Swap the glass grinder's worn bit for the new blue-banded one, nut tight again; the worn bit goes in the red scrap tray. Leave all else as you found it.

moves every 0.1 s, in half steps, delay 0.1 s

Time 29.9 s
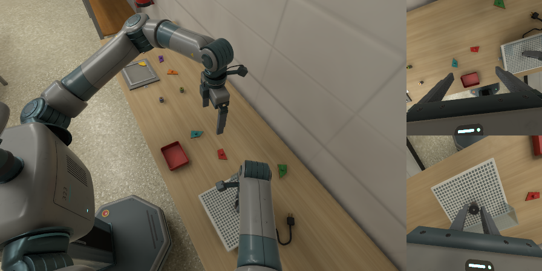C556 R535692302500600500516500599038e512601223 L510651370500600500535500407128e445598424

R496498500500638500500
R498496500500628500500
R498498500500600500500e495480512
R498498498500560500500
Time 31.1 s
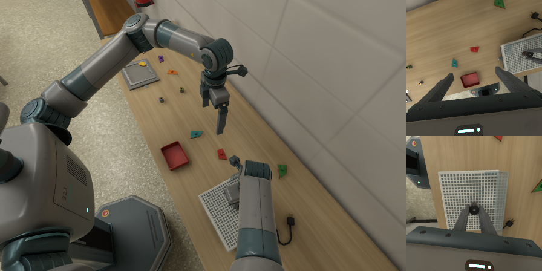C556 R535692302500600500594500533028e510595226 L509651370500600500535500407128e445598424

R498498500500400500500
R498498500500374500500e509528493
R498498500500364500500
R498498500500360500500
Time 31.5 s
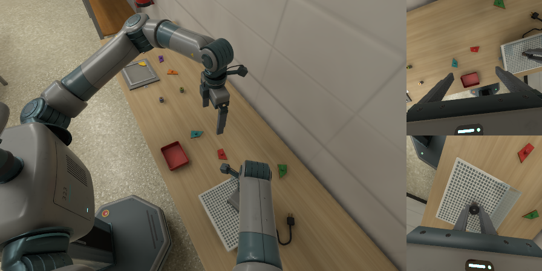C556 R535692302500600500561500579028e511598224 L510651370500600500535500407128e445598424

R498496500500360500500e508528495
R498496500500358500500
R498496500500358500500e506522499
R498496500500358500500
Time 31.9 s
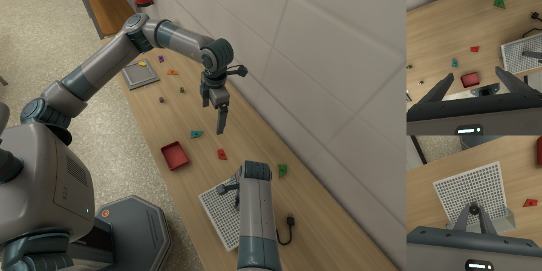C556 R535692302500600500483500599028e512602223 L510651370500600500536500407128e445598424

R498496500500358500500
R498496500500358500500e506520501
R498496500500358500500
R498496500500358498500
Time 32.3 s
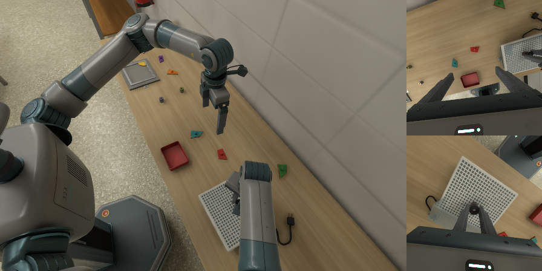C556 R535692302500600500410500544028e513607221 L510651370500600500535500407128e445598424

R498496500500360498500e506522501
R498494500500360500500
R498494500500358500500e504516504
R498494500500358498500
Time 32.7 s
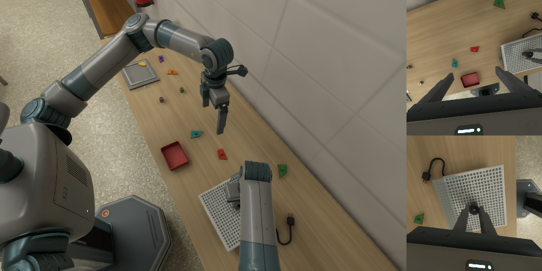C556 R535692302500600500407500464028e514610221 L510651370500600500535500407128e445598424

R498494500500358498500
R498494500500358498500e504516504
R498494500500358500500
R498494500500358500500e505512508
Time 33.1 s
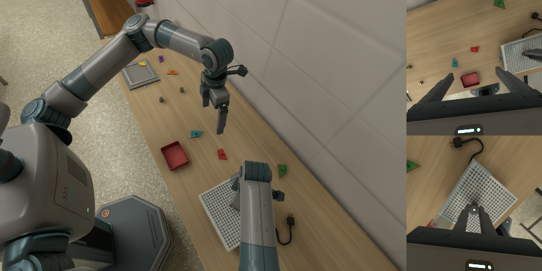C556 R535692302500600500455500411028e514613220 L510651370500600500536500407128e445598424

R498494500500360498500
R498494500500358498500
R498494500500364498500e502510502
R498492500500372500500
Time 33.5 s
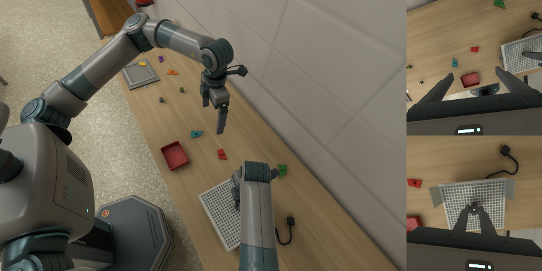C556 R535692302500600500536500407028e515615220 L510651370500600500535500407128e445598424

R498492500500400500500
R498492500500438500500
hold
hold
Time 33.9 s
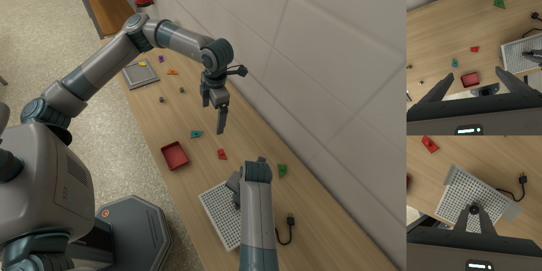C556 R535692302500600500579500439028e515616219 L510651370500600500535500407128e445598424

hold
hold
R498498500
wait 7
R498498500500500500510
hold
hold
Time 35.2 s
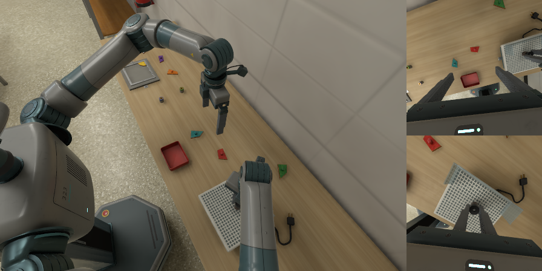C556 R535692302500600500580500440028e515617220 L509651370500600500535500407128e445598424

hold
hold
hold
R496498500500510500500
R498496500500546498500
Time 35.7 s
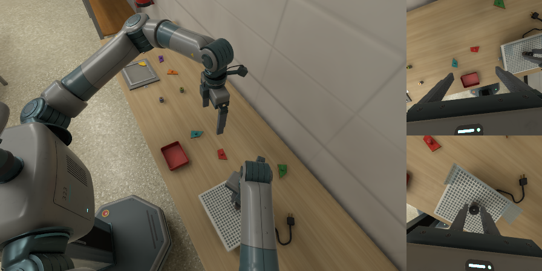C556 R535692302500600500580500440038e515617220 L510651370500600500535500407128e445598424

R498494498500586498500
R498494498500618498500e498486504
R498496498500632500500
R498496500500638500500
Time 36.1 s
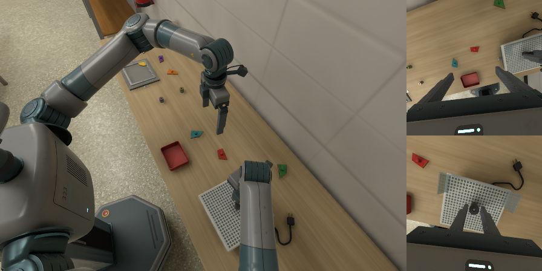C556 R535692302500600500550500413038e515616219 L510651370500600500535500407128e445598424

R496498502500640500500e501490510
R498498502500642500500
R498498500500642500500e499484508
R498498500500642500500
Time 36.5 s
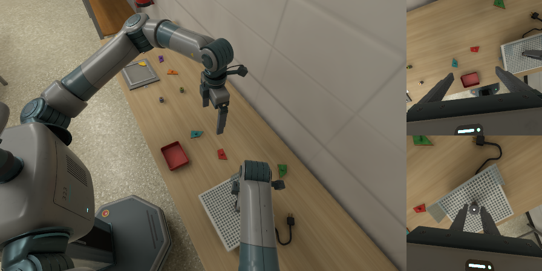C556 R535691302500600500471500404038e515613220 L510651370500600500535500407128e445598424

R498498498500642500500e499486506
R496498500500642500500
R498498500500642500500e499484506
R496500500500640500500
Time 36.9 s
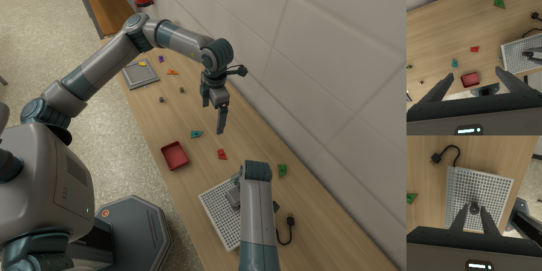C556 R535691302500600500409500458038e514611221 L510651370500600500535500407128e445598424

R498498500500640498500e497480506
R498498500500642498500
R498498500500642500500e497482508
R496498500502642500500
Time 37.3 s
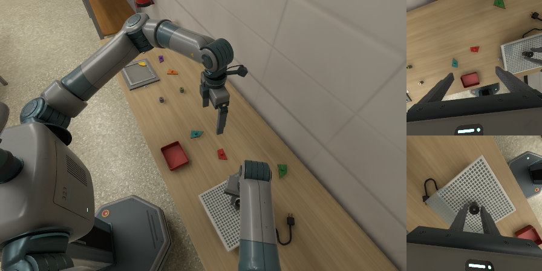C556 R535692302500600500408501538038e513607221 L510651370500600500536500407128e445598424

R498498500502642500500
R498498500500642500500e497482510
R498500500500640500500
R498498500500640500500e495474512
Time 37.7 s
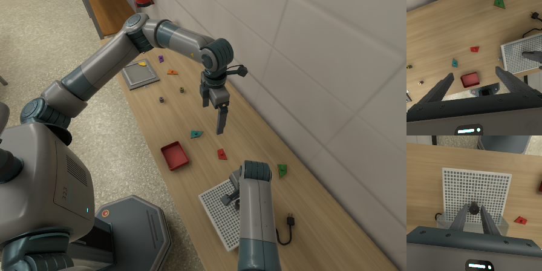C556 R535692302500600500467500594038e513605222 L509651370500600500535500407128e445598424

R498498500500642500500
R498498498502642500500
R498498498500640500500e495478510
R496498500500632500500
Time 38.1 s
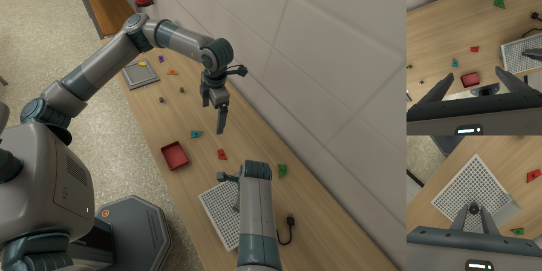C556 R535692302500600500548500588038e512600224 L509651370500600500535500407128e445598424

R498498500500614500500
R498498500500576498500
R498498500
R496498500500512500500
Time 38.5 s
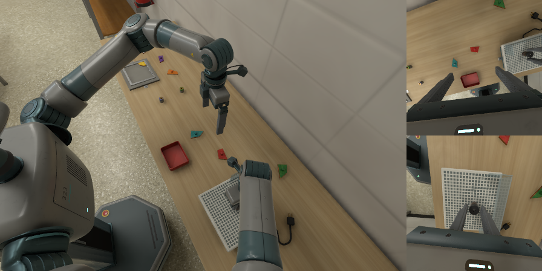C556 R535692302500600500593500538038e511597225 L509651370500600500535500407128e445598424

R498498500500502500462
hold
hold
hold
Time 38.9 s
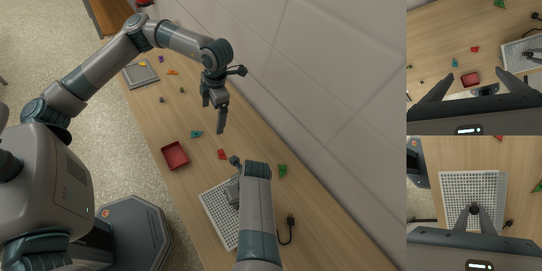C556 R535692302500600499594500533029e511597225 L509651370500600500535500407128e445598424

R498498500500490500500
R498498500500456500500e502506500
R498498500500414500500
R498498500500382500500
R498498500500368500500e510530495
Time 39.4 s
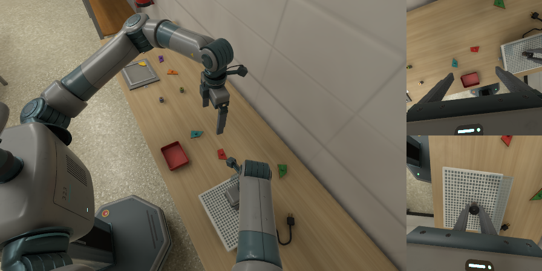C556 R535692302500600500585500552029e511597225 L509651370500600500535500407128e445598424

R498498500500362500500
R498496500500360500500e508526495
R498496500500358500500
R498496500500358500500e506522498
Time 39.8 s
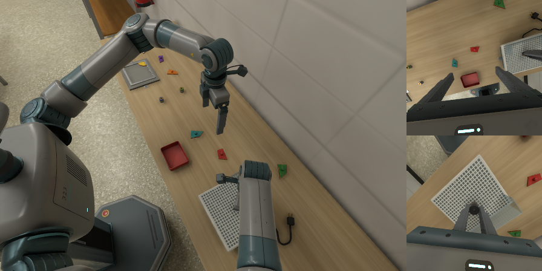C556 R534692302500600500522500597029e512602223 L509651370500600500535500407128e445598424

R498496500500358500500
R498496500498358500500
R498496500498358500500e506520501
R498496500498358500500
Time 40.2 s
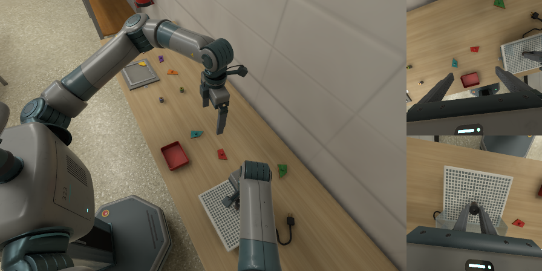C556 R534692302500600500443500582029e513606221 L510651370500600500535500407128e445598424

R498496500500358500500
R498496500500358500500e504518502
R498494500500360498500
R498494500500360498500
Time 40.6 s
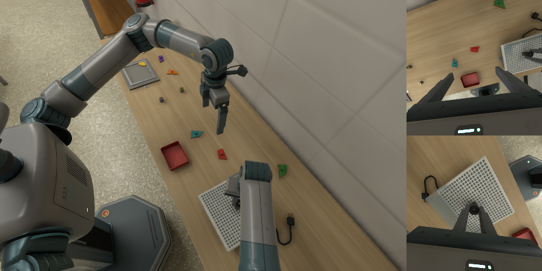C556 R535692302500600500401500512029e514609221 L510651370500600500535500407128e445598424

R498494500500358498500e504516502
R498494500500358500500
R498494500500358500500
R498494500500358498500e504516504
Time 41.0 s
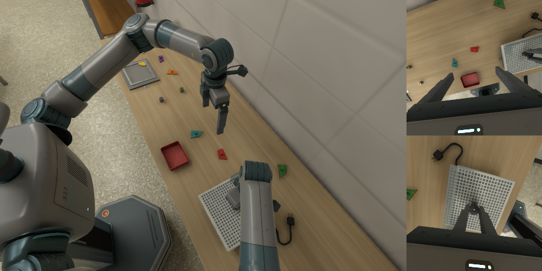C556 R535692302500600500424500435029e514612220 L510651370500600500535500407128e445598424

R498494500500358498500
R498494500500358498500e502508504
R496498500500360500500
R498498500498362500500
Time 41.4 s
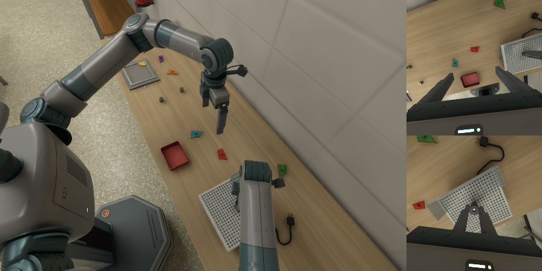C556 R535691302501600500497500400029e515614220 L509651370500600500535500407128e445598424

R498498500498368500500e504516506
R498498500500384500500
R496498500500422500500
hold
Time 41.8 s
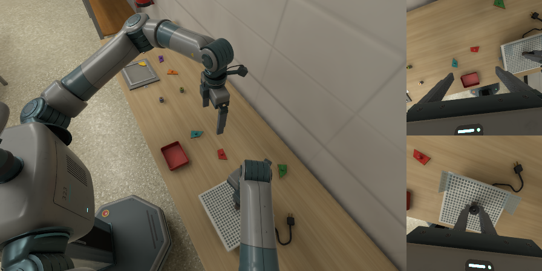C556 R535691302500600500568499427029e515616220 L510651370500600500535500407128e445598424

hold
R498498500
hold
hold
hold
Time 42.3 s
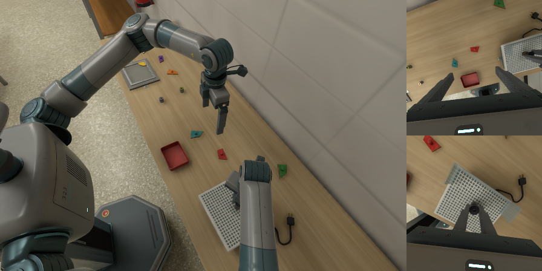C556 R535691302500600500580500440029e515617219 L509651370500600500535500407128e445598424

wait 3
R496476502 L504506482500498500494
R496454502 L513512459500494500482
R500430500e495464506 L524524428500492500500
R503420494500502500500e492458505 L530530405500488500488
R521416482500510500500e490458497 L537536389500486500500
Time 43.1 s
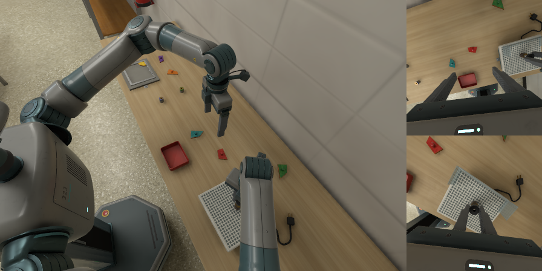C556 R535684302500600500580500439029e514612219 L512653362500600500539500408098e451599417

R540424469500518500500 L538536384500486500488
R566446450500528500500 L538538382500486498500
R585470437500536500500 L538540384500486498488
R596486430500542500500 L538540384500484498500
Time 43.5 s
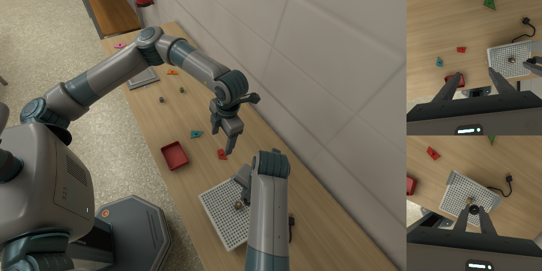C556 R541673298500600500574500433029e513608217 L518659345499600500545500411086e459601405

R600494427500544500500e499506490 L540538384500484498488
R600496427498544498500e500504496 L538538384500486498500
R600496427498544498500e500504502 L537538387500486498489
R598496428498544496500e505508510 L537542391500486498500
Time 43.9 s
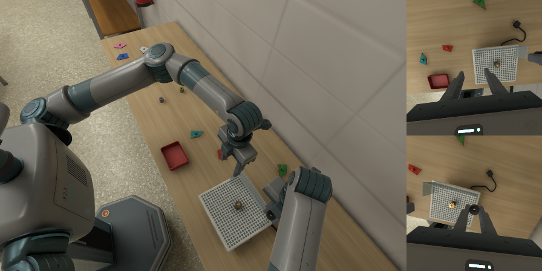C556 R558671286499600500555501417029e512609214 L526666325499600500553501415062e468604387

R594498430498542498500e508510519 L535546397498486498495
R579498441498534498500 L529560415498488498500
R559498457500526498500 L519570438
R532498477 L511570465500496498500
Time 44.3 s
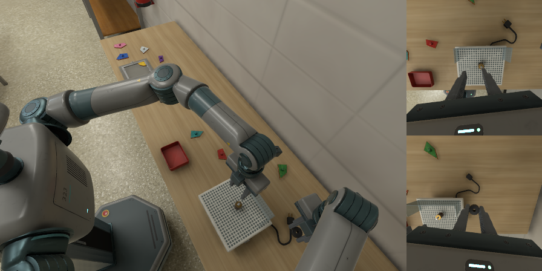C556 R574671274499600500533501406029e513610216 L532674307499600500560500420046e473610369

L503560484
R502498500 L499538494
hold
hold
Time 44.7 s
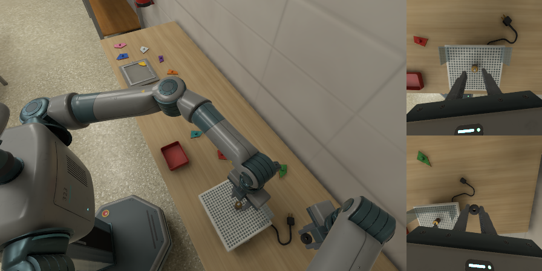C556 R579671271500600500527500404029e513610216 L534685302500600500562500421046e475616364

hold
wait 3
R496496502 L494496504
hold
hold
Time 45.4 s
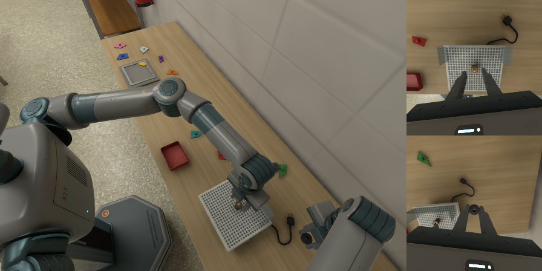C556 R579671271500600500527500404029e513611217 L534686302500600500561500421046e475616364

R496496502
hold
hold
L498512500
L500528500
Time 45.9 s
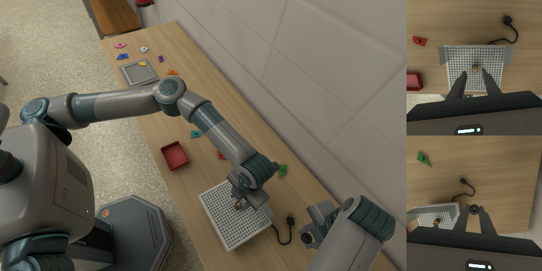C556 R579671271500600500527500404029e513610217 L534686303500600500561500421046e475616365

L500548500
L502556500
L500554498
L498542500
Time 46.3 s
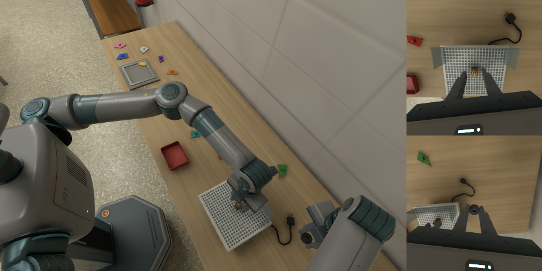C556 R579671271500600500527500404029e513610217 L535695302500600500561500421046e476622364

L496526500
hold
hold
L496498500500500500460
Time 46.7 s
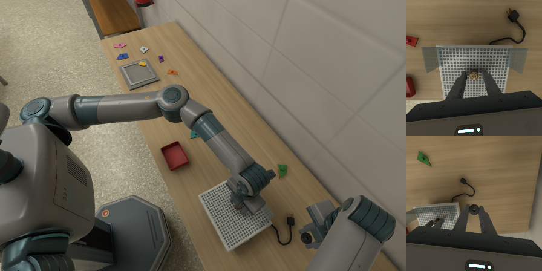C556 R579671271500600500527500404029e513610217 L535699302500600500561500421046e476624364

L498498500500500500460
L498498500500500500466
hold
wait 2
L496474502
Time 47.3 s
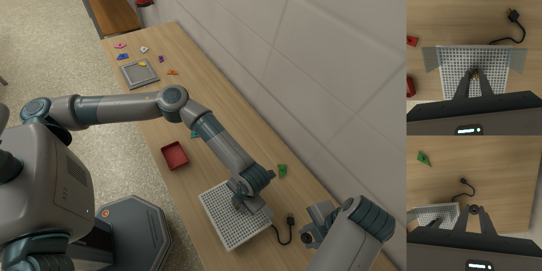C556 R579671271500600500527500404029e513610217 L535699302500600500561500421024e476624364

L496450502
L496420502
L496406502
L494400502e491444489
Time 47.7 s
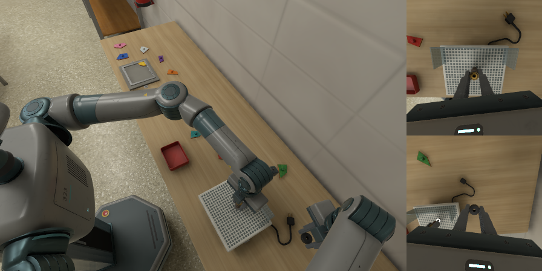C556 R579671271500600500527500404029e513610217 L535690302500600500561500421024e476620364

L489400509
L468414529
L446430553
L420460577
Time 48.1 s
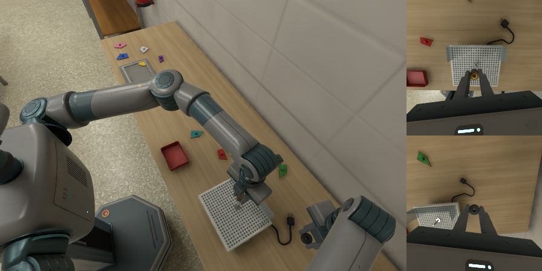C556 R579671271500600500527500404029e513610217 L532675305500600500561500421024e474610365

L406486594
L398504601
L396512601
L396516599e450500625
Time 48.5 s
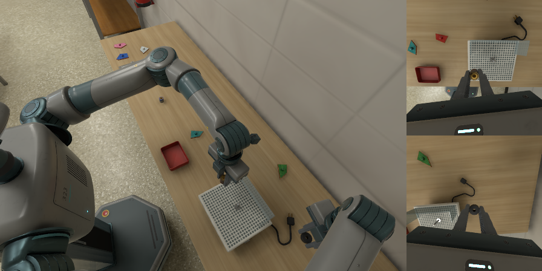C556 R579671271500600500527500404029e513610217 L517672320501600500561499421024e468605387

L396522599e446504619
L396526599e440508617
L396532599e437514612
L398536599
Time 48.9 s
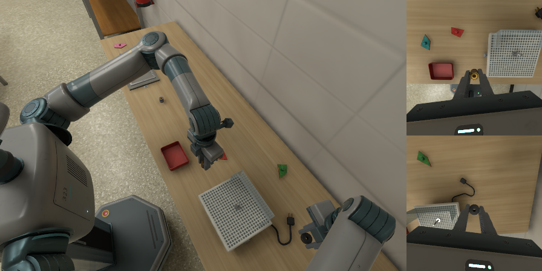C556 R579671271500600500527500404029e513611217 L500676336501600500561499421024e459605408

L398540599
L400544597
L400548595
L405558590
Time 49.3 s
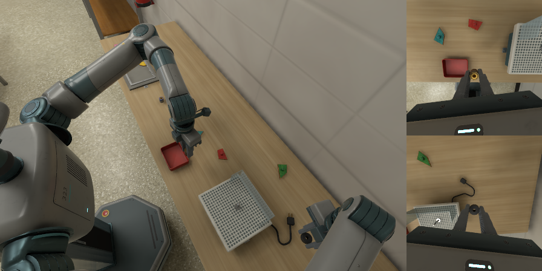C556 R579671271500600500527500404029e513611217 L484683353501600500561499421024e446608426

L413572584e422548581
L429592568e437560565
L448608549e459568544
L468600527e482564524
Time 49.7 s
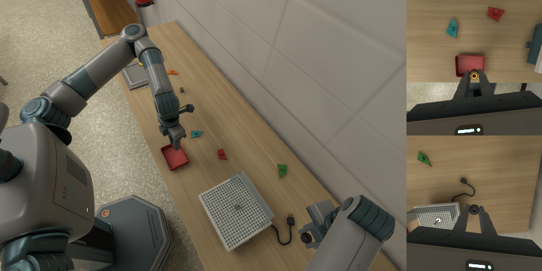C556 R579671271500600500527500404029e513611217 L469699367500600500561500421024e431619442

L485582511
L494548502
L496522500
hold
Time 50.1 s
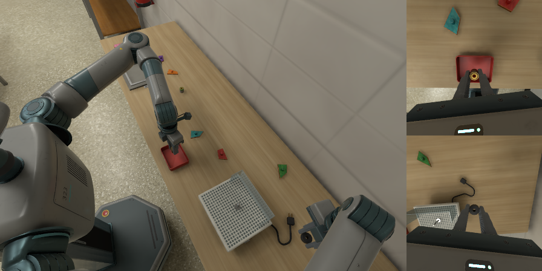C556 R579671271500600500527500404029e513611217 L467710369500600500561500421024e431626443

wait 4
R496498500
L500498498
hold
hold
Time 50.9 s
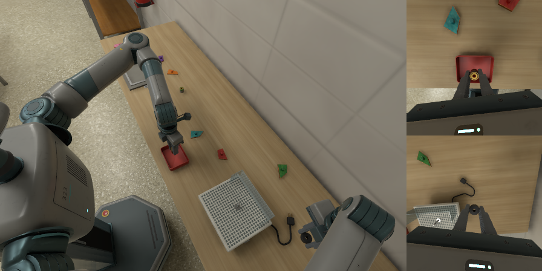C556 R579671271500600500527500404029e513611217 L467710369500600500561500421024e431626443

hold
hold
L498518498
L498540498
L498556500
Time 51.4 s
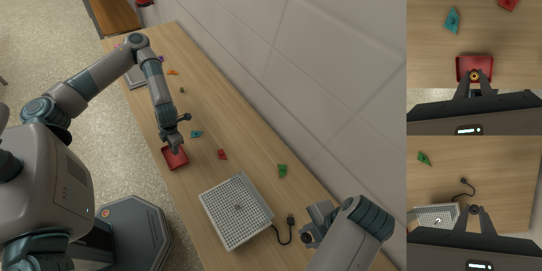C556 R579671271500600500527500404029e513611217 L467710368500600500561500421024e431627443

L498558500
L498548500
L498534500
hold
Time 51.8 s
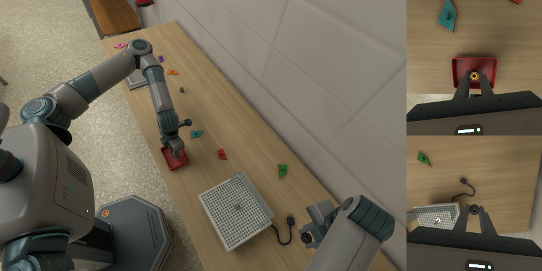C556 R579671271500600500527500404029e513611217 L467720368499600500561500421024e432633443

hold
hold
hold
L498502500500500500515
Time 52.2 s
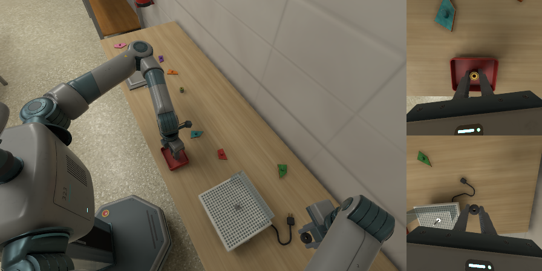C556 R579671271500600500527500404029e513611217 L467722368500600500561500421024e432635443

L498498500
L496480500
Re503502508 L498454500e496468502
L498426500e493448507
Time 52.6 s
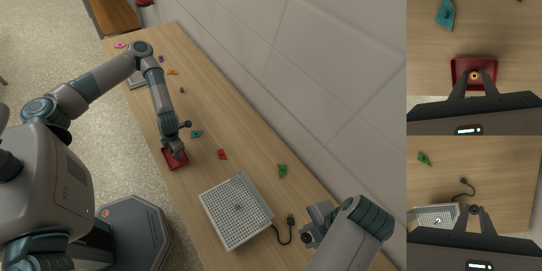C556 R579671271500600500527500404029e513611217 L467721368500600500561500421039e432635443

L496410504e490440503
L490406523e469442517
L482416550500500500500e443454533
L475444582e412474552
